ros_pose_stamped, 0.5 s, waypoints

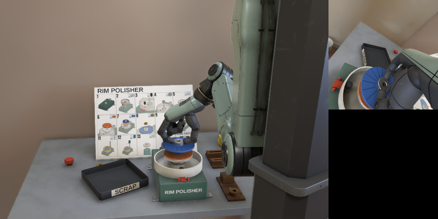R 397 -34 146, 3 0 -100, 62 78 2, 15, tips 22 33 129, 23 79 131, 8 55 76, -13 52 67. Base. Camera -481 570 643, 80 -50 -34, -53 -85 1
pose: {position: {x: 0.3969, y: -0.0336, z: 0.1459}, orientation: {x: 0.330, y: 0.944, z: 0.006, w: 0.012}}
gripper: {position: 0.0148}
thumb: {thumb_x: 0.0219, thumb_y: 0.0328, thumb_z: 0.1286}
index: {index_x: 0.0231, index_y: 0.0789, index_z: 0.1305}
middle: {middle_x: 0.0083, middle_y: 0.0545, middle_z: 0.0757}
ring: {ring_x: -0.0134, ring_y: 0.0522, ring_z: 0.0669}
base: {forward: 0.0000, left: 0.0000, turn_left: 0.000}

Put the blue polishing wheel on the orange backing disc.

pose: {position: {x: 0.3968, y: -0.0337, z: 0.1265}, orientation: {x: 0.330, y: 0.944, z: 0.006, w: 0.012}}
gripper: {position: 0.0000}
thumb: {thumb_x: 0.0225, thumb_y: 0.0417, thumb_z: 0.1250}
index: {index_x: 0.0254, index_y: 0.0669, index_z: 0.1246}
middle: {middle_x: 0.0083, middle_y: 0.0542, middle_z: 0.0760}
ring: {ring_x: -0.0134, ring_y: 0.0523, ring_z: 0.0669}
